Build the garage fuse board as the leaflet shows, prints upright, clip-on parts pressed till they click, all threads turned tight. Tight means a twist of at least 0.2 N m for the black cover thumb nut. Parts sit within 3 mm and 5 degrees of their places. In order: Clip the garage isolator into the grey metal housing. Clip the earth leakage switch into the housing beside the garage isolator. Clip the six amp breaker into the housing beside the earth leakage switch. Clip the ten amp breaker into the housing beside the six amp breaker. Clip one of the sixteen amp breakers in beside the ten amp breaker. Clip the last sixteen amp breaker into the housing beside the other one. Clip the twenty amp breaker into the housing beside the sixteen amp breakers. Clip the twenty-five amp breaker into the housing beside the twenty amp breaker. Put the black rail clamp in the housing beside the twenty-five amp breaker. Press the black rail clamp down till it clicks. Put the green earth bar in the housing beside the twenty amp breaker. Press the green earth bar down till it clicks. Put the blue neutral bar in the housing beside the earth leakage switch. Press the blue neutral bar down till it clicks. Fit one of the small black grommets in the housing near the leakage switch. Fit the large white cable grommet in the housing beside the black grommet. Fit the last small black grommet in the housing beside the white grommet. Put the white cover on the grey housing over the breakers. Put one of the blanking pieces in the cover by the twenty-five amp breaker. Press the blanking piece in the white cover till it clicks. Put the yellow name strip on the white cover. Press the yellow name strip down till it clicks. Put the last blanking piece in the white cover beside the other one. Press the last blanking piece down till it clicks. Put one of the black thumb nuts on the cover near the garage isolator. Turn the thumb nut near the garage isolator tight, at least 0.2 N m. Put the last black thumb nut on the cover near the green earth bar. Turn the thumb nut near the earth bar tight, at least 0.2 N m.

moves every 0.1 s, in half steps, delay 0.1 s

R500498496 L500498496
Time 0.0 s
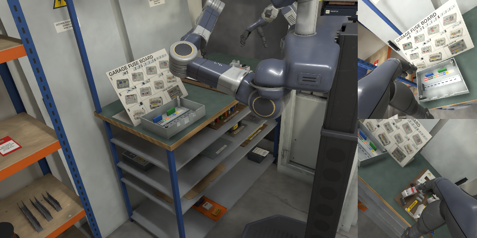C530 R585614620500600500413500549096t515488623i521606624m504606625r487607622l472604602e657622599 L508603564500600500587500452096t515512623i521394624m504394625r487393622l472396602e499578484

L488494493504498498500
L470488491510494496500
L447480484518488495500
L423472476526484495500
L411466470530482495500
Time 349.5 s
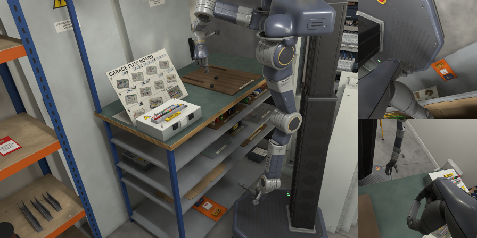C530 R525648639510599501498501400024t515519624i514571625m507545565r490541558l479541552e527560602 L561775531441538571450413505096t515512623i521394624m504394625r487393622l472396602e593657505

R452500420500464502500e505498440
R452498420500464502500e509496444
R452498420500464500500e508502450
R452500420500464500500e506514452
R450498420498464502500e506522452
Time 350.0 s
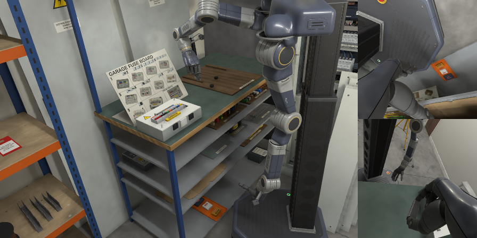C530 R509648615510599504536500407024t515519624i514571625m507545565r490541558l479541552e529561582 L561776530441538571450413505096t515512623i521394624m504394625r487393622l472396602e593657505

R452498422498466500500e504524462
R452500422500466500500e503524470
R453506424500464502500e501526476
R459528432500468502500e495540488
R467548444500476500500
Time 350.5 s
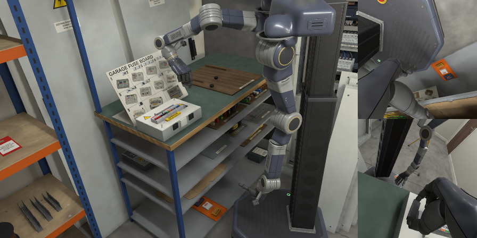C530 R496649595508599507563500423024t515519624i514571625m507545565r490541558l479541552e530567575 L561776530441538572450413505096t515512623i521394624m504394625r487393622l472396602e593657505

R481552469500486500500
R494544490
R502524498
hold
hold
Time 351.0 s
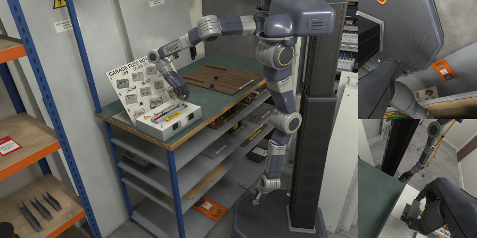C530 R491660587507599508572500431024t515519624i514571625m507545565r490541558l479541552e528578574 L561776530441538571450413505096t515512623i521394624m504394625r487393622l472396602e593657505

hold
hold
hold
R502500502
R502500504
hold
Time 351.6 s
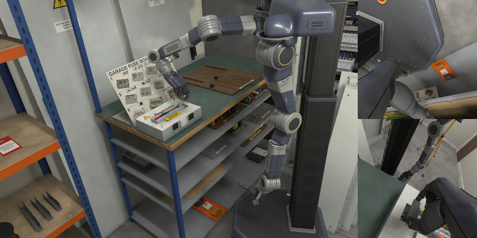C530 R491660587507599508572500431024t515519624i514571625m507545565r490541558l479541552e528577574 L561776530441538571450413505096t515512623i521394624m504394625r487393622l472396602e593657505

hold
R502498500
hold
R504508500500498500500
R506526498
R506534498
R504530498
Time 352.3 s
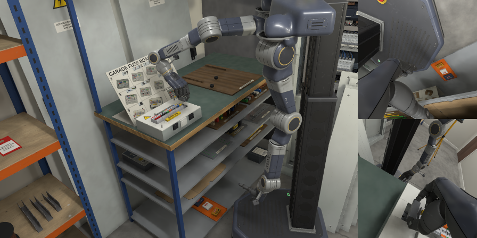C530 R491664587507599508573500431024t515519624i514571625m507545565r490541558l479541552e528581575 L561776530441538571450413505096t515512623i521394624m504394625r487393622l472396602e593657505

R502526498
R500522498e496510510
R500516498
hold
hold
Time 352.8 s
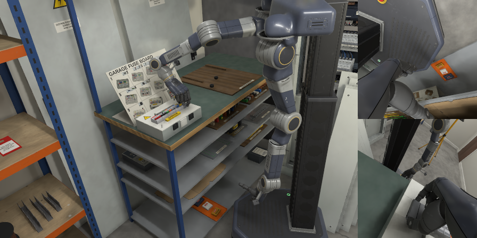C530 R492670587507599508573500431024t515519624i515571625m507545565r490541558l479541552e527583576 L561775531441538572451413505096t515512623i521394624m504394625r487393622l472396602e593656505

R500502498t500504500i501496500
R500500498t500501500i500501500
Rt500499500i500502500
R500496498t500497500i500503500
R500482498t499496500i499504500
R498472500t499496500
R500478500500500502500t500499500i500504500m500499504r500499502l500499502
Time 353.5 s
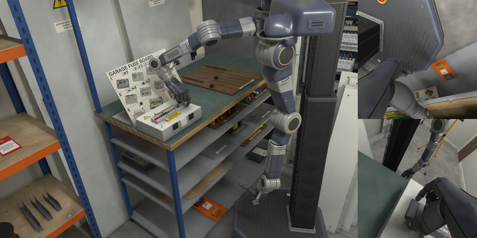C530 R491667587507599508573500431030t515515624i515575625m507545565r490541558l479541552e528582576 L561776530441538571450413505096t515512623i521394624m504394625r487393622l472396602e593657505

Rm500500506r501498503l500500503
R502498502i500502500m500499507r500499506l500500503
Ri500501500l500500503
Rt500505500i500496500m500500504r500501505l501498504
Rt500512500i500488500
